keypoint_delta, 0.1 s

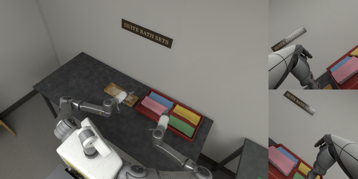R 295 1174 702, 27 77 58, 33 -64 69, 73, tips 9 -10 133, 17 112 134, 7 47 80, -11 44 72. L 26 1174 884, 44 77 46, -51 64 -58, 72, tips 9 10 133, 17 -109 135, 7 -47 80, -11 -43 71. Base. Camera 1433, 4 77 64, 100 -6 0

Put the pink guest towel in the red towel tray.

R499498493504497504500502497t500501500i500500500m500500500r500499499 L495498496496503501501496506t500500500i500497499m500500500r500500500 B500500500
